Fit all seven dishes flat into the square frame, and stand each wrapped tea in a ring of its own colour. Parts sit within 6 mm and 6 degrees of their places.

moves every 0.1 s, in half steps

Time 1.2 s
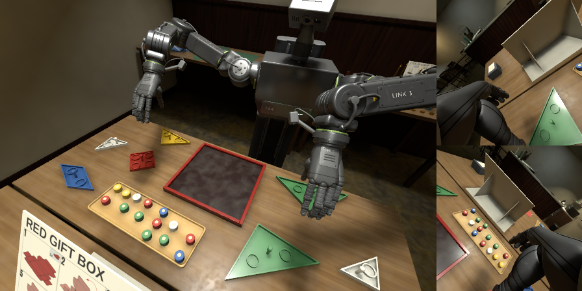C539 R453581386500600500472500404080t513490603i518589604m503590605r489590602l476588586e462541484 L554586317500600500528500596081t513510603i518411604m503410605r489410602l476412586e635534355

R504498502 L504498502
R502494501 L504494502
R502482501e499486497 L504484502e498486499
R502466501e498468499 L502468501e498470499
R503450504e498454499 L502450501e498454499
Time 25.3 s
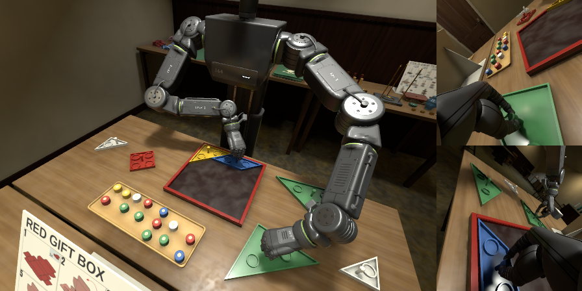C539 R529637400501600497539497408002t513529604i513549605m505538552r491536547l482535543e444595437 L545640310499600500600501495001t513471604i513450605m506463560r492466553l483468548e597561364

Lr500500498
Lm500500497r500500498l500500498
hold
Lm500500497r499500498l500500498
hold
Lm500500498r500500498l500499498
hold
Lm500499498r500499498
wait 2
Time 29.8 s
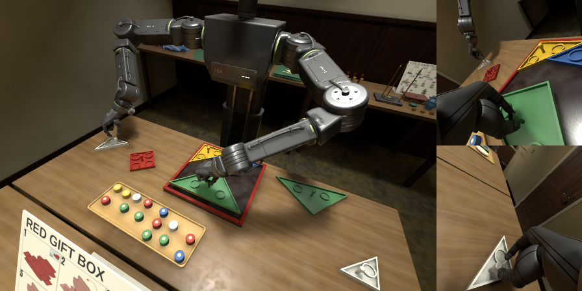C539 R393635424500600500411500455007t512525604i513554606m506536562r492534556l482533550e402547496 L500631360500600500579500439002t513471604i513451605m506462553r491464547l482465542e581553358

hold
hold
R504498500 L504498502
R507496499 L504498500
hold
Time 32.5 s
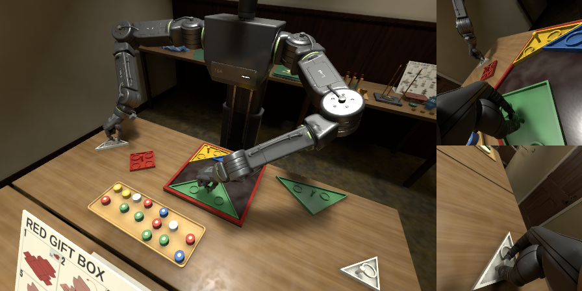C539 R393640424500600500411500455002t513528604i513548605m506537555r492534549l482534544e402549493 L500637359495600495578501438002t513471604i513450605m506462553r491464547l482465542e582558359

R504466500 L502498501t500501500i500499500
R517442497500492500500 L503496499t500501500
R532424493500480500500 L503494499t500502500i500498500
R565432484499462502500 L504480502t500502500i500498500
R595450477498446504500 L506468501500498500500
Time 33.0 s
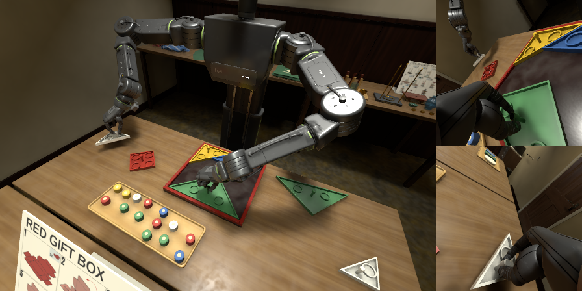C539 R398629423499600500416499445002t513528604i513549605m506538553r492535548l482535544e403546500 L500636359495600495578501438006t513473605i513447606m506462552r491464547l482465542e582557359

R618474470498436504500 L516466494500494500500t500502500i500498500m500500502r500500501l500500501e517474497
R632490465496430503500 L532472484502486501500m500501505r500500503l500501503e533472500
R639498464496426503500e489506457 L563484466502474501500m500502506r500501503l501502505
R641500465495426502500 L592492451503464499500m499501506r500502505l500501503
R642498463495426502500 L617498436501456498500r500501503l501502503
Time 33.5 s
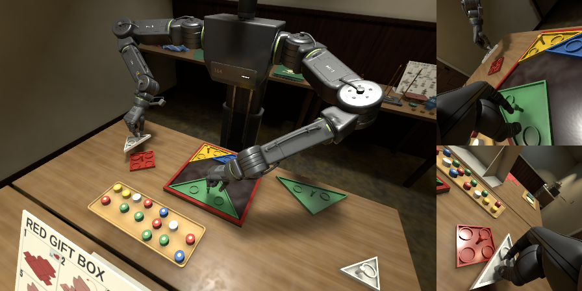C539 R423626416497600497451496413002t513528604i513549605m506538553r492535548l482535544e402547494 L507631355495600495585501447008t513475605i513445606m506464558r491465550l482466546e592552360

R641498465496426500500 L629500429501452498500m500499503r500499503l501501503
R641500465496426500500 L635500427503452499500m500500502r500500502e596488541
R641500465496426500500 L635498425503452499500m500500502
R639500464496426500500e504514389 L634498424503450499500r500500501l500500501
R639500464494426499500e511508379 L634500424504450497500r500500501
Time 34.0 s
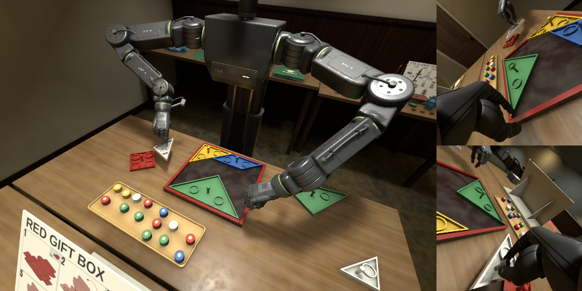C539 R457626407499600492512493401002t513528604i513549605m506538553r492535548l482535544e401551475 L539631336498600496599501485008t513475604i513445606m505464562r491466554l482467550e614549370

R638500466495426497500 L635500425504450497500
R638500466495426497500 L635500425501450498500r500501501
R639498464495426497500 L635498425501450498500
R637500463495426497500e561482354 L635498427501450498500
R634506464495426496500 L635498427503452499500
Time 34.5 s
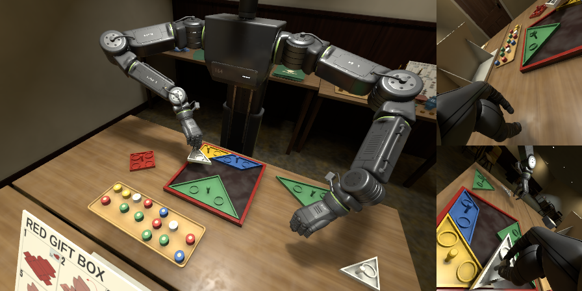C539 R489626398505599489564489424002t513528604i513549605m506538553r492535548l482535544e409551445 L570631319500600498597500524008t513475604i513445606m505464562r491466556l482467550e625549378

R626514467497428496500 L635500427502452501500e507504508
R606520473497440496500 L633504426502450501500e496510498
R580520481497452496500 L627508428500450500500e485514489
R547514489497470496500 L608512441501456498500e480528486
R522508495 L584514454499464497500
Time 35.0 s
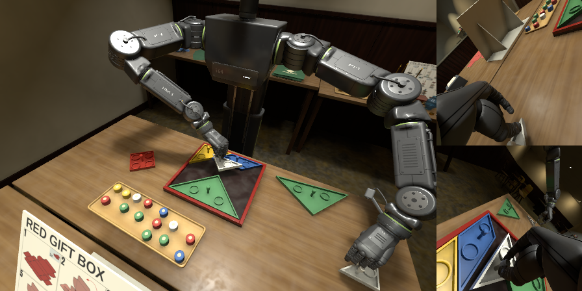C539 R511630392511599491590486458002t513528604i513549605m506538553r492535548l482535544e426546422 L599633302500600500581500558008t513475604i513445606m505464562r491466556l482467550e624552378

L552512474501476498500
R501500503 L525506485
L507502494498496499500
hold
hold
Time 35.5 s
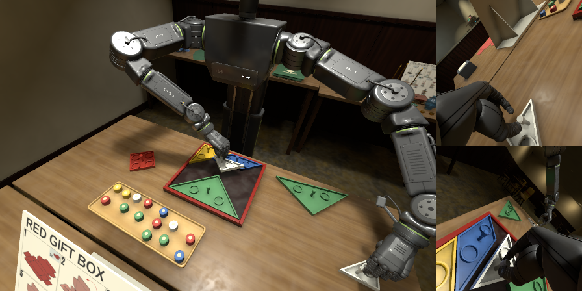C539 R512630392512599491590485460002t513528604i513549605m506538553r492535548l482535544e427547421 L607635298500600500574500567008t513475604i513445606m505464562r491466556l482467550e622555377

hold
hold
hold
R498500504 L496496505
R496500505
L496496505
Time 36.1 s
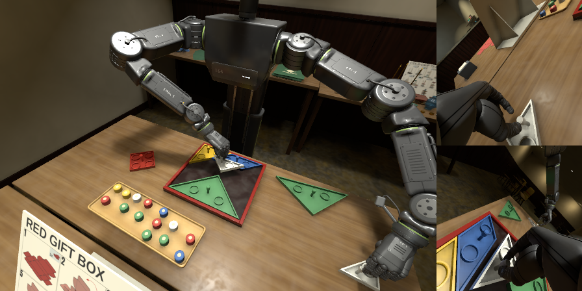C539 R511630392512599491590485459002t513528604i513549605m506538553r492535548l482535544e427547421 L606634298500600500574500567008t513475604i513445606m505464562r491466556l482467550e622555377

hold
hold
hold
R501500503502498505500 L498504504
R501504503505496509500 L498512504e492520498
R501508503506494512500 L498522504e487528498
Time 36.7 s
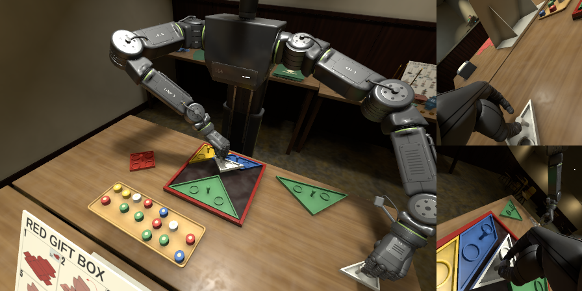C539 R511631392509599492591488460002t513528604i513549605m506538553r492535548l482535544e428545420 L606635298500600500574500567008t513475604i513445606m505464562r491466556l482467550e622556377

R502512501505496513500 L500528504t500497500i500503500e486530498
R501516503 L498524504t500495500i500506500e486526498
R499518502502500505500 L498516504i500506500e488520497
R497520505 Lt499495500i500506500e493514497
R497522505500498500500 L498502504500500500500t500497499i501504499
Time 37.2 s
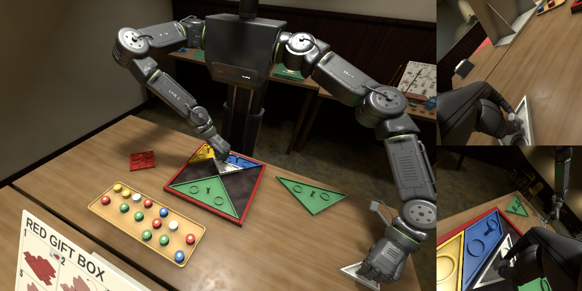C539 R511634392503600495592495462002t513528604i513549605m506538553r492535548l482535544e433543416 L606640299500600500574500567003t513472605i513449606m505464562r491466556l482467550e620560377

R498518508 Lt501493497i502509496m500500498r500500498l500500499
R498512508500496500500 Lt501488496i502513495m500500497l501500498
R497506507 Lt501488496r500500497
R497500507 Lm500500497l501499498
Lr500500498l501500498
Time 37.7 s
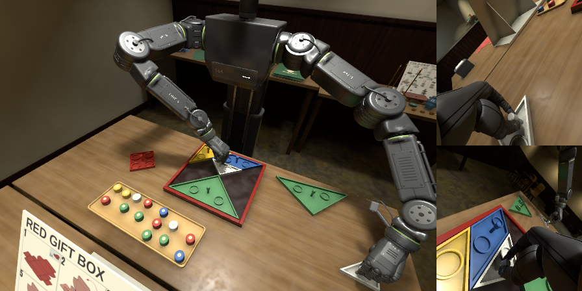C539 R511637393503600495593495464002t513528604i513549605m506538553r492535548l482535544e433546416 L606641298500600500574500567002t513471604i513451606m505463559r491466553l482467548e620561377

Lm500500497r500500498l500500498
Lr500500498l500500498
hold
Lm500500497r500500498l500499498
Rt501508497i502491497r500501499l500500499 L498494504
Rt500503499i500497499r500501500l500500499 L498482504
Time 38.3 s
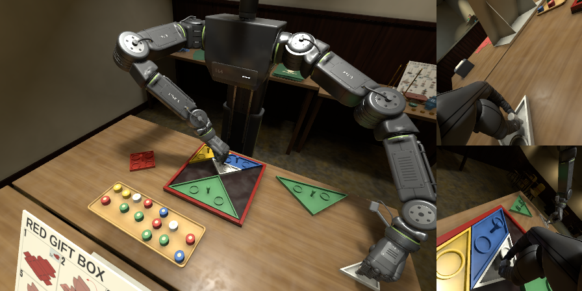C539 R511637394503600495593495464002t513528604i513549605m506538553r492535548l482535543e433546416 L606640299500600500574500567002t513471604i513451606m505463555r492467549l482466544e620561377

Rt500499500i500501500r500499500l500500501 L493466506m500499498r500499498l500499499
R498496504t500499500i500501500r500499500l500500501 L478438514500496500500
R498494504t500498500i500502500 L456418528501490498500
R498480504t500498500i499502500 L423422545499484497500
R496468503 L395442563499480497500
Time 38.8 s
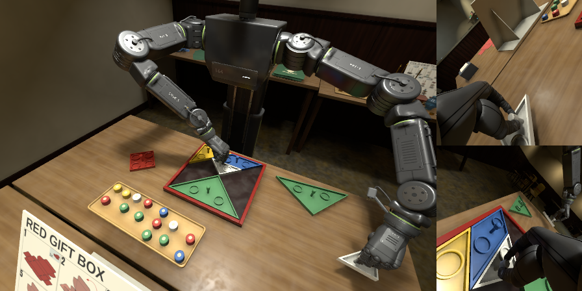C539 R511636394503600495593495464006t512526604i513552605m506538553r492534548l481535544e433544416 L599628302502600500571498571002t513471604i513451606m505462553r492466548l482465543e628551382

R485466504500508500500i499502500m500500502r500500502l500500501 L374468573501478498500r500499499l500499499
R465472503500516500500i500502500m500498504r500499505l500500502 L364484577501476498500
R429484506502530501500m500499505l501499504 L361494578502476496500
R395492507502542501500 L359494577501474498500
R369498511502552501500r500500502l500500502 L361496578501474498500e464514463
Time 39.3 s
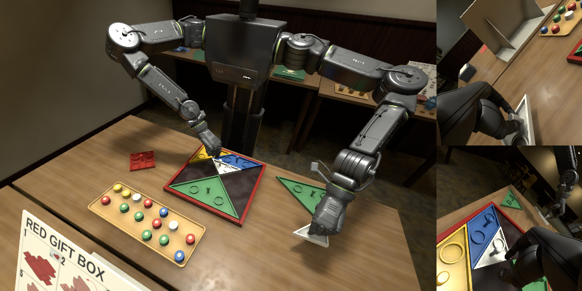C539 R500631394502600495586496449008t512525604i513554606m506536558r492533552l482534547e422542425 L570625319505600502557495582002t513471604i513451606m505462553r492465547l481464543e630548384

R354500513502556501500m500500502r500500502l500500501 L361496578499474497500e450520452
R348502512504558502500l500500501 L364496577499474497500
R346500511504558502500m499500502r500500502l501499502e432510634 L366498576502476496500
R346500511504558502500m499500502e444520642 L366498576504476497500
R345500513504558502500e458522639 L364496577504476497500
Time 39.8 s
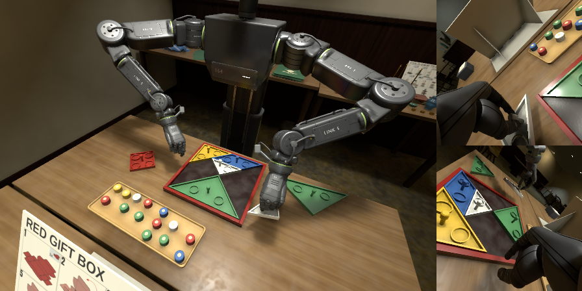C539 R469631396501600497559497419008t512525604i513554606m505536560r492533555l482533549e404545454 L542625334507600504542494591002t513471604i513451606m505462553r492465547l481464542e615554372

R345504513504558500500m500500502e473518622 L363498579502474496500e367538439
R348508512503558499500e484508599 L363498579502474496500e345514439
R367514510502552501500 L366498578504476497500e322474442
R392518508502546501500 L366496576504476497500e303436453
R429514504502532501500 L369496575502476496500e288418476
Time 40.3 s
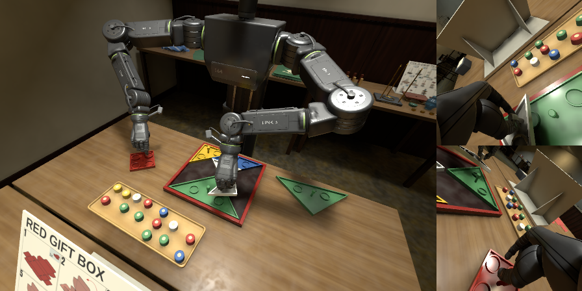C539 R434633398501600500516500401008t512525604i513554606m505536562r492533555l483533550e400547476 L508625353508599508521491597002t513471604i513451606m505462553r492465547l481464542e580554358

R461508503502518501500 L370498573502476496500e289428506
R486504502 L372506574502476496500e298444534
R497500501499502502500 L377514572504476497500e317462555
L395522563503480499500e357490558
L420524548503484499500e406524548
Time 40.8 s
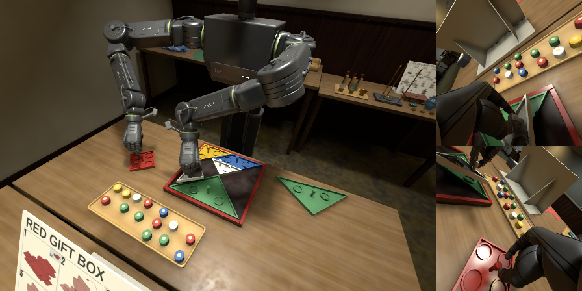C539 R429635399500600500508500400008t512525604i513554606m505536562r492533555l483533550e400548477 L479627369510599511502489599002t513471604i513451606m505462553r492465547l481464542e537542365

L452518530e453534529
L480510515502496501500
hold
R504498502 L501500503499500502500
hold
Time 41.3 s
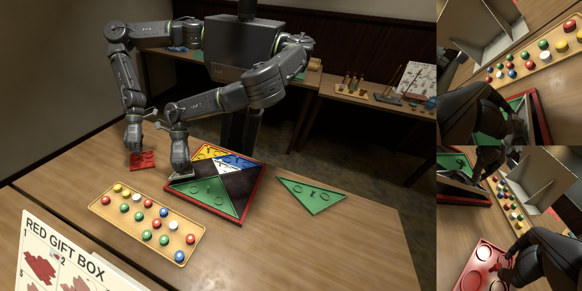C539 R429635398500600500508500400008t512525604i513554606m505536562r492533555l483533550e400548477 L473630373509599512498488599002t513471604i513451606m505462553r492465547l481464542e531547369

hold
hold
hold
hold
R504498500 L504498500
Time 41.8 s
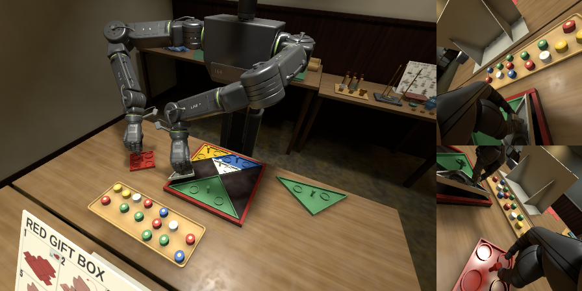C539 R429635398500600500508500400008t512525604i513554606m505536562r492533555l483533550e400548477 L473630373509599512498488599002t513471604i513451606m505462553r492465547l481464542e531547369

R507498499 L507498499
hold
hold
hold
hold
R501504503 L504502502496496500500e490496506
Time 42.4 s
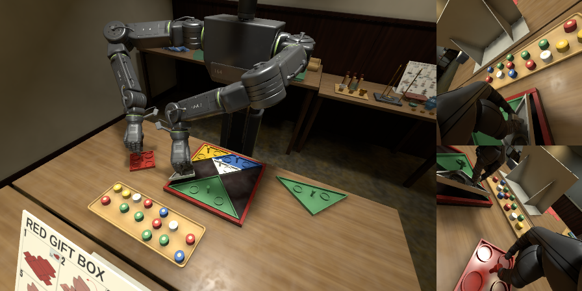C539 R429635398500600500508500400008t512525604i513554606m505536562r492533555l483533550e400548477 L473630372509599512498488599002t513471604i513451606m505462553r492465547l481464542e532547368

R501512503 L504504502489494499500e478492514
R501522503 L503510504485494499500e471492519
R501528503t500501501i500497500 L503514504485494499500e467496522
R502524501t500504501i500494500 L503518504488496501500
R504516502 L502518501
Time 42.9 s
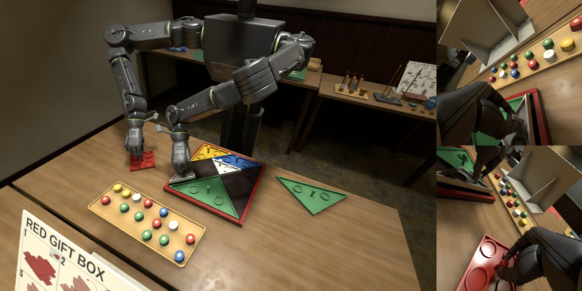C539 R429640398500600500508500400004t512527605i513551606m505536562r492533555l483533550e401550476 L473633373509600502494498600002t513471604i513451606m505462553r492465547l481464542e526545372

R504508500t500506500i501494500 L503520499
Rt500505499i500499499 L503520499e501526503
R502500501t501506498i501493498 L501516498e498526504
Rt502510496i502489496m500500498r500500498l500500498 L499512497e498520504
Rt502513495i503486495m500500497 L499506497e502512501
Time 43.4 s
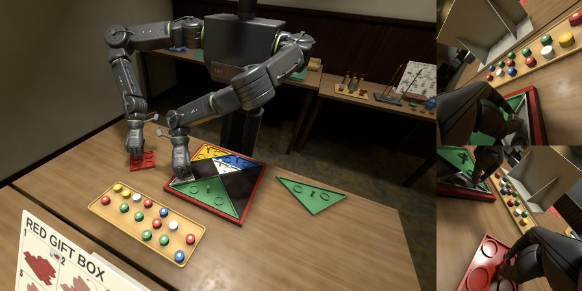C539 R429640398500600500508500400001t513529605i513550606m505536561r492533554l482533549e401551475 L473638372509600502494498600002t513471604i513451606m505462553r492465547l481464542e526550373

Ri502486495r500500497l500500498 L499502497
Rm500500497l500500498
Rr500500498
Rm500500497r500500498l501500498
hold
Rm500500497r500500498l500500498
Lt502491497i501508497r500499500
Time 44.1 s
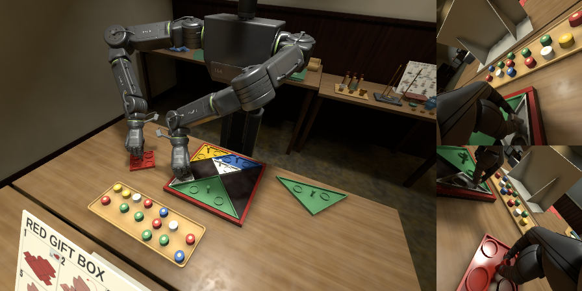C539 R429640398500600500508500400001t513529604i513549606m505537556r492533550l483533545e401551475 L473638372509600502494498600002t513471604i513451606m505462553r492465547l481464542e526551373

Rm500500498r500501498l500500498 L502498501t501497499i501503499
Lt500501500i500499500r500501500
Rm500501498l500501499 L502496501t500501500i500499500r500501500
Rr499501499 L504494502t500502500i500498500
L511480501500502500500t500502500i499498500e505480494
R504496502 L525466499500504500500e517464484
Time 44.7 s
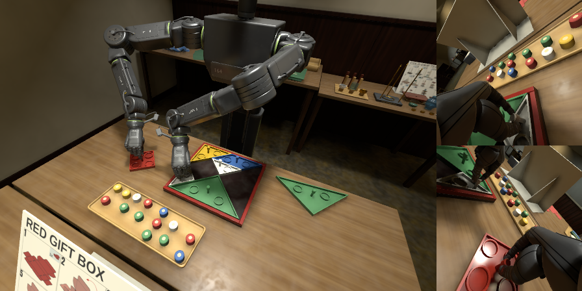C539 R429640398500600500508500400002t513529604i513549606m505538553r491535548l482534543e401551475 L473636372509600502494498600007t512475604i513448606m505462553r492465547l481464542e527549372

R506484501 L555462495499508502500i499497500m500500502r500500501l500501502e533450472
R516466499 L589472494499514502500i500498500m500503504r500501503e555442460
R540438495e499486502 L623484492499518502500m500500504r500501506l501502505e577446455
R570420489e497478492 L646492492501520503500m500502504l501503504e596456453
R605424484e503486461 L655496490501520503500m500499506l501501504e611464458
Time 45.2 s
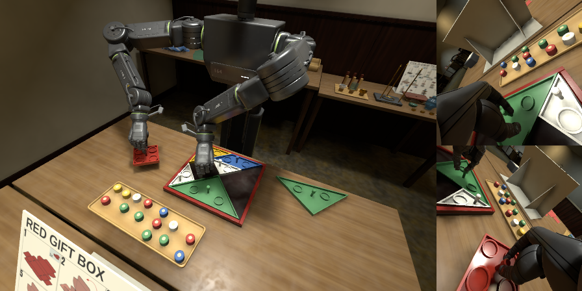C539 R435632397500600500508500400002t513529604i513549606m505538553r491535548l482534543e401548476 L493631370507600500505499600008t512475604i513446606m505464557r492466552l482467547e540538364

R631444480 L660498490501522503500r500500502l500500503e617470463
R646470477500498500500 L658500489500522500500r500500502l500500501e623472470
R652486475 L659500492502522501500l500500501e659498478
R653496476 L656500493502520501500r500500501e716530492
R653500476 L658500493501520503500r500500501e764554526
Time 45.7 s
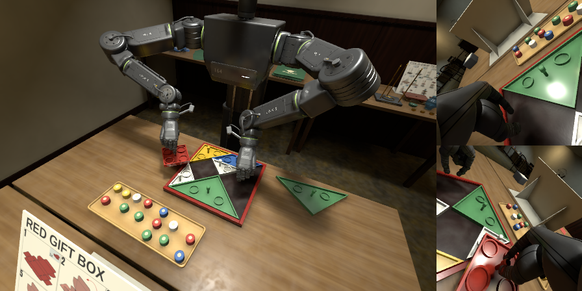C539 R469625391500600500509500400002t513529604i513549606m505538553r491535548l482534543e405553454 L531631367505600500524498597008t512475604i513446606m506463562r492466555l482467550e574535357

R648512477498498499500 L660500494499522502500e788554579
R635522482 L659500492498522504500e779544635
R601528488 L657500491499522502500e759536692
R565530493 L655500492499520502500
R530520497 L656500493499520502500e656508730
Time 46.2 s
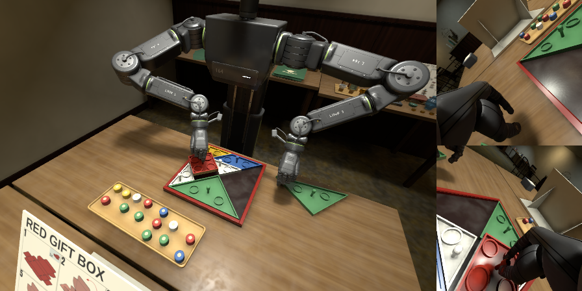C539 R494630387500600500509500400002t513529604i513549606m505538553r491535548l482534543e421564433 L566631365502600500540499592008t512475604i513446606m506463562r492466555l482467550e634545388

R509510500 L654502493498522504500e599480693
R499502502e501502498 L648508491498522504500e553456636
Re500504500 L635512491499520502500
L602514491499514502500
L566512496500510500500
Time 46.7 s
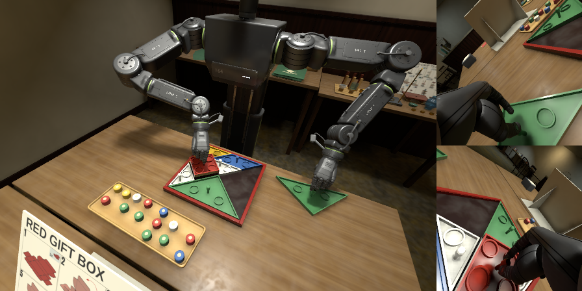C539 R494631387500600500509500400002t513529604i513549606m505538553r491535548l482534543e422566432 L595634363500600500553500585008t512475604i513446606m506463562r492466555l482467550e647538418

L533506500
hold
hold
L499498502
hold
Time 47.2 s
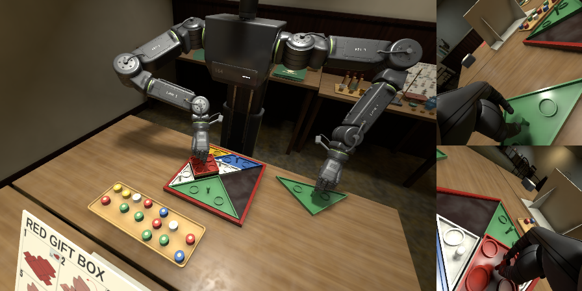C539 R494631387500600500509500400002t513529604i513549606m505538553r491535548l482534543e422566432 L598634363500600500555500584008t512475604i513446606m506463562r492466555l482467550e647536418

hold
hold
R498498504 L496500503
R496498505 L494500504
hold
hold
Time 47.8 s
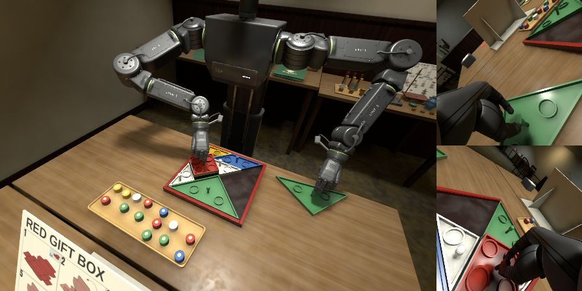C539 R494631387500600500509500400002t513529604i513549606m505538553r491535548l482534543e421566432 L598635363500600500554500584008t512475604i513446606m506463562r492466555l482467550e647537418

hold
R499500502500498500500 L499504502
R499502502 L499512502
R499506502498498499500 L499520502
R499510502496498498500 L499526502t500497500i500504500
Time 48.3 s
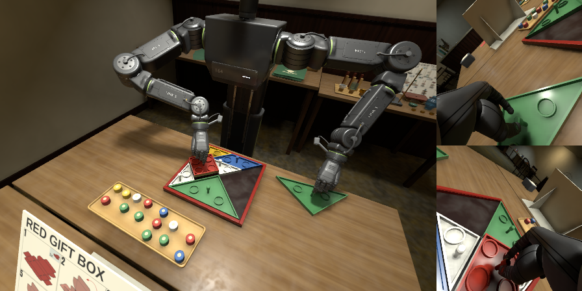C539 R494632387500600500510500401002t513529604i513549606m505538553r491535548l482534543e421566433 L598637363500600500554500584008t512475604i513446606m506463562r492466555l482467550e647538417

R499512502 L499524502t500495500i500506500
R499516502 L501518503t500495500i500507500
R499518502 L498508504t500497500i501507500
R498520504 Lt501497499i501506498
R498516504 Lt501492497i502510496m500500498r500500498l500500499
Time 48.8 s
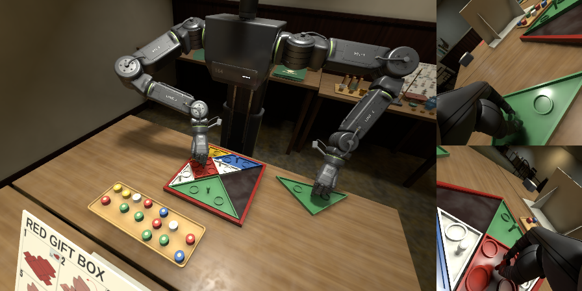C539 R494635387501600498511498401002t513529604i513549606m505538553r491535548l482534543e422569434 L598640363500600500554500584003t512472605i513450607m506463562r492466555l482467550e647541416

R498512504499498502500 Lt501487495i502513494m500500497l501500498
Lt501489496i502510496r500500497
Lt501493498i501506498m500500497l501500498
Lt501495499i501505499r500500498l500500498
L499498502i501506498m500500497r500500498l500500498
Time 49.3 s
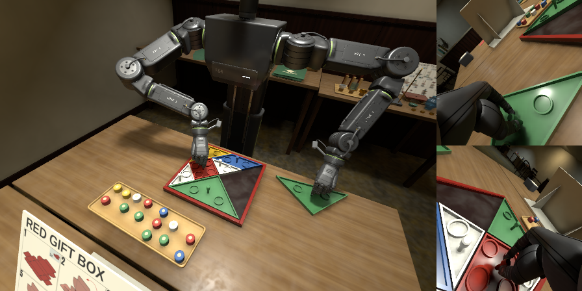C539 R494637387500600498512498401002t513529604i513549606m505538553r491535548l482534543e422570434 L598641363500600500554500584003t513472604i513451606m506463558r492466552l483467547e647541416

hold
Rt501509497i502490496r500501499l500501500 L499496502r500499499l500499499
Rt500503499i500497499 L496484498499502502500
R499496502t500499500i500501500r500499500l500499500 L493468492499506502500
Rt500499500i500501500r500499501l500499500 L475446473500518500500t501493498
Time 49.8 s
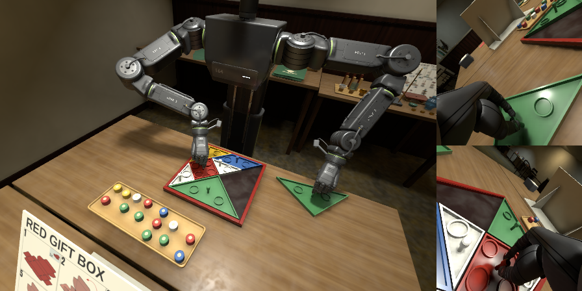C539 R494637387500600498512498401004t512527605i513551606m505538553r492535548l482534543e422570434 L597637361500600500556500583000t513471604i514454605m506463556r492466550l482466545e647540416

R496496503t500499500i500502500 L457430451501530498500e479440441
R494486504t500498500i499502500 L440442436500540500500t500496499i500503499r499499499e472462425
R489472504t500495500i499506500m500500501r500500501l501500501 L432464430500542500500t500496499i501504499m500500499l500499499
R489472504t500496500m500499504r500500503l501499502 L445482447499532502500t499500501i500500501m500501506r500501505l500501505
Ri500503500m500499503l501499504 L471492473t499499501
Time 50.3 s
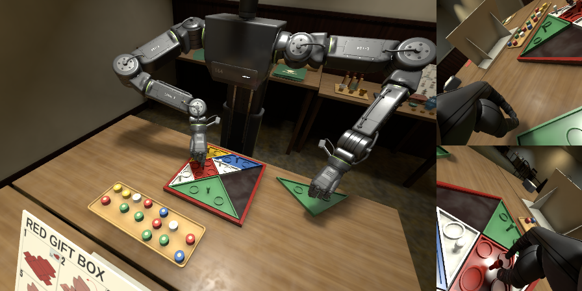C539 R492633387500600498512498401011t512523605i512556606m505537555r492534550l482533545e420567435 L585628348501600501576499565000t513467604i514456605m506464559r492466552l482467548e642533402

Rm500499506 Li499501501r500501505
Rr500500502 L499496502t500497500i500502500
Rm500500504l500500501 Lt500499500i500501500
Rr500500502l500500502 Lt500494498i501506498r500500499l500500499
Rm500500502 L501498503500498500500t501492497i502508497m500500499
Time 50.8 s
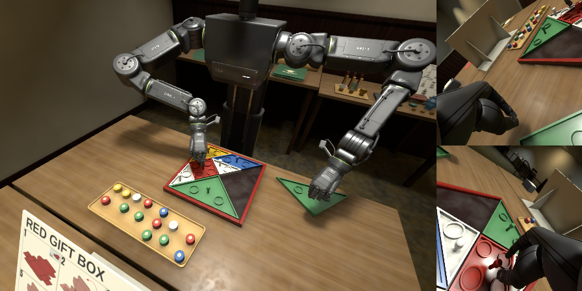C539 R492633388500600498512498401011t512523605i513557606m505536561r492534553l482533548e420567435 L585628348500600500577499564000t513466604i514456605m506464562r492466555l482467550e641534401

Rr500500502 L507500512500492500500t501496498i501503498
Rl500500501 L519500525500482500500t500504500i499495500m500499500
Rm500501501 L535502539498468499500t500509500i498490500m500500501r500500501l500500501
Rr500500501 L545504550498458499500t500509501i498490501
L548510556500452500500i499493500
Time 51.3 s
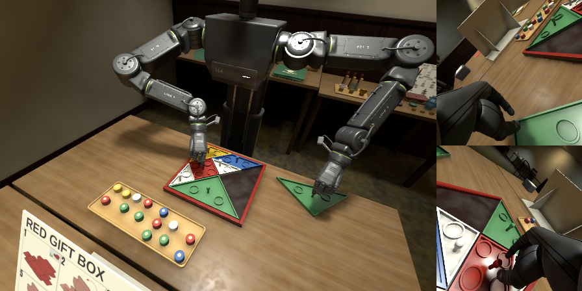C539 R492633388500600498512498401011t512523605i513557606m505537563r492534555l482532550e420567435 L592629355501600500562499578005t513473604i513448606m506464562r492466555l482467550e644532408

L547516555499452502500
L537516544499460502500
L519512529499476502500
L508506515500490500500
hold
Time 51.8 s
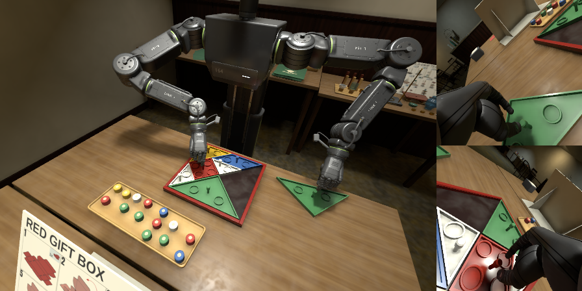C539 R492633388500600498512498401012t512523605i513557606m505537563r492534555l482532550e420567435 L598631362500600500543500590008t513475605i513446605m506464562r492466555l482467550e648536419

hold
hold
L499504502
L499510502
L499520502
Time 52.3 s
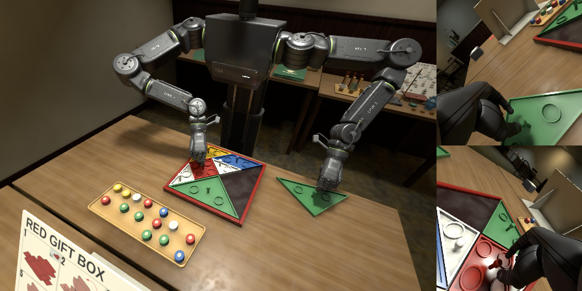C539 R492633388500600498512498401012t512523605i513557606m505537563r492534555l482532550e420567435 L598633362500600500543500590008t513475605i513446605m506464562r492466555l482467550e647536419

L501526503
L501530503
L499530502t500496500i500502500
L499526502t500494500i500504501
L499518502t500494500
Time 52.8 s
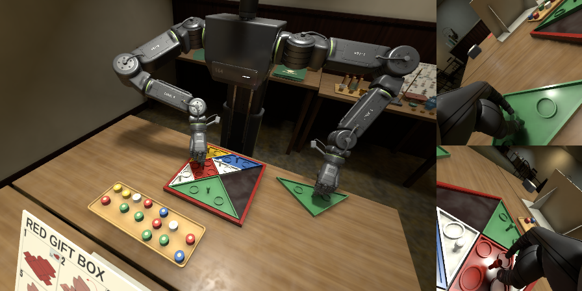C539 R492633388500600498512498401012t512523605i513557606m505537563r492534555l482532550e420567435 L598640362500600500543500590003t513472605i513448606m506464562r492466555l482467550e647541417

L499510502i501506500
Lt500498499i501506499
Lt500493498i501507498l501500499
Lt501488496i502511496m500500498r500500498l501500498
Lt501485495i502513495m500500497
Lr500500497l501500498
L498490504m500500497l501500498
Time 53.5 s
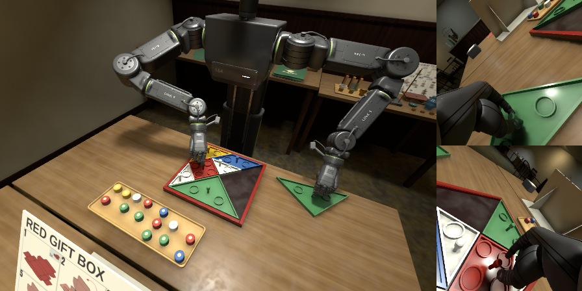C539 R492633388500600498512498401012t512523605i513557606m505537563r492534555l482532550e420567435 L598640362500600500543500590001t512471605i513450606m506464560r492466553l483467548e647542416

Re500500500 L496478503500502500500r500500498e499482497
L482452505500512500500t502487495m500500497r500500498l500500498
L463432507500526500500
L438434510500546500500m500500497r500500498l500500498
L417446511500562500500
